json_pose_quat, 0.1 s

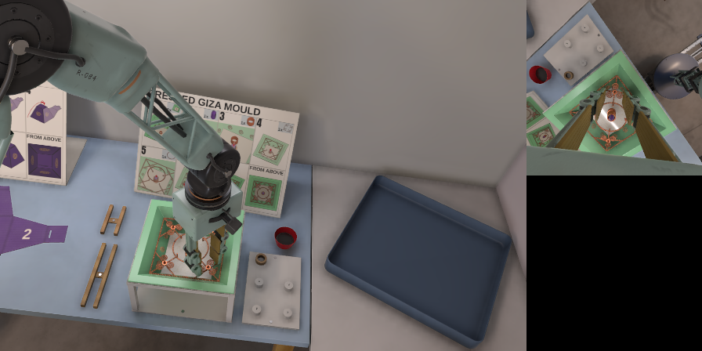R 517 -422 139, 0 0 -100, -71 70 0, 43. Camera -108 -509 1126, 68 -2 -73, 9 -99 10
{"arm": {"position": [0.517, -0.422, 0.139], "rotation": [0.000, 0.384, -0.923, -0.001], "gripper": 0.043}}

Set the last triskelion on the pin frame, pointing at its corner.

{"arm": {"gripper": 0.058}}
